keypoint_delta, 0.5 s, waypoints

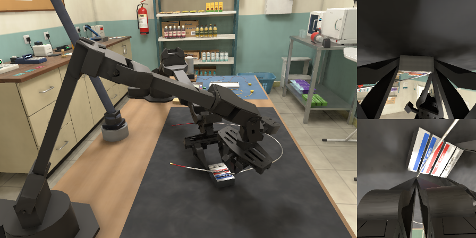R 146 417 555, -1 95 30, -58 -25 78, 0. L 93 435 596, 19 64 -74, 97 -1 24, 50. Camera 450, -2 42 91, 100 4 0

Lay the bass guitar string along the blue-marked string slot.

R504493497501501499501502498 L500500500490500498510500503
